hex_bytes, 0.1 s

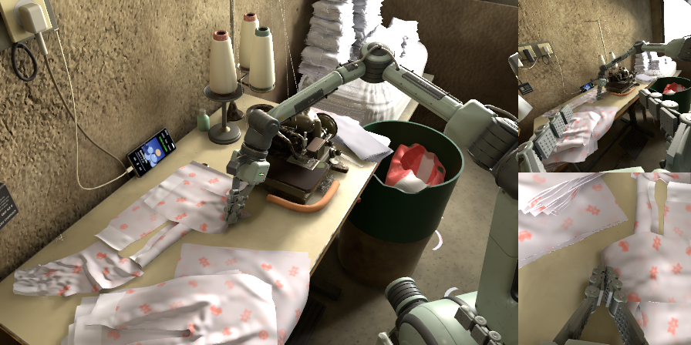R -64 764 738, -32 89 -33, -72 1 70, 2. L 217 518 303, -34 7 94, 94 6 34, 116. Camera 1536, 0 65 76, 100 -1 0

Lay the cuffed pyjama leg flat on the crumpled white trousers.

7FD7CB7B683A800815FFF800800800800800800000
